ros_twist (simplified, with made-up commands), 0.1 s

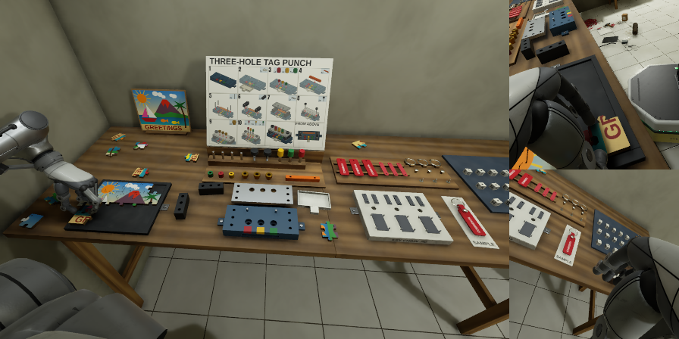R 479 -427 1049, 0 0 -100, 99 14 0, 104, tips 9 -10 133, 25 112 135, 7 113 135, -11 113 131. L 253 654 863, -31 -15 -94, -46 89 1, 20, tips 15 -25 123, 18 -74 124, 7 -48 68, -11 -46 61. Base. Head 28 42. Camera 126 40 1385, 66 35 -67, 47 -88 0

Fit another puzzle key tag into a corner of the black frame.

right_twist: {linear: {x: 0.000, y: 0.000, z: 0.000}, angular: {x: 0.00, y: 0.00, z: 0.00}}
right_gripper: {position: 0.104}
right_thumb: {thumb_x: 0.000, thumb_y: 0.000, thumb_z: 0.000}
right_index: {index_x: 0.000, index_y: 0.000, index_z: 0.000}
right_middle: {middle_x: 0.000, middle_y: 0.000, middle_z: 0.000}
right_ring: {ring_x: 0.000, ring_y: 0.000, ring_z: 0.000}
left_twist: {linear: {x: 0.000, y: 0.000, z: -0.019}, angular: {x: 0.00, y: 0.00, z: 0.00}}
left_gripper: {position: 0.005}
left_thumb: {thumb_x: 0.000, thumb_y: 0.000, thumb_z: 0.000}
left_index: {index_x: 0.000, index_y: 0.000, index_z: 0.000}
left_middle: {middle_x: 0.000, middle_y: 0.000, middle_z: 0.000}
left_ring: {ring_x: 0.000, ring_y: 0.000, ring_z: 0.000}
cmd_vel: {linear: {x: 0.000, y: 0.000}, angular: {z: 0.00}}
head: {pan: 0.00, tilt: 0.00}
